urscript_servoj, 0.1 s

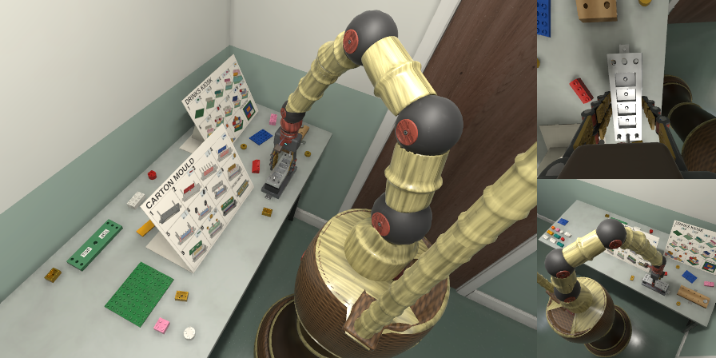R joints 30 16 47 90 0 27 52, 470 -251 80, -1 0 -100, -99 -16 1, 57. Torso joints 299. Base. Camera 99 542 993, 31 -58 -75, -81 -58 11
servoj([0.5185, 0.2756, 0.8264, 1.5692, -0.0084, 0.4713, 0.8991])
rq_move(144)
set_torso([0.299])
set_base([0.000, 0.000, 0.0000])

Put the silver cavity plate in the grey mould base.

servoj([0.5185, 0.2910, 0.8324, 1.5610, -0.0085, 0.4586, 0.8993])
rq_move(163)
